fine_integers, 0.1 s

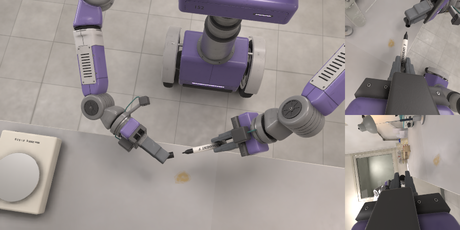R 657 -163 129, 49 87 -5, 3 -8 -100, 16. L 606 -21 141, 22 -61 -76, -94 -35 0, 15. Camera 732 -129 850, -26 -3 -97, -14 99 0
65669,-16253,12928,-15967,3660,-4494,1604,60636,-2124,14058,21588,-15024,7900,1467

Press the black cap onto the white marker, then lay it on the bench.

65335,-15291,13075,-15391,3976,-4120,0,60648,-2119,14059,21580,-15031,7896,0
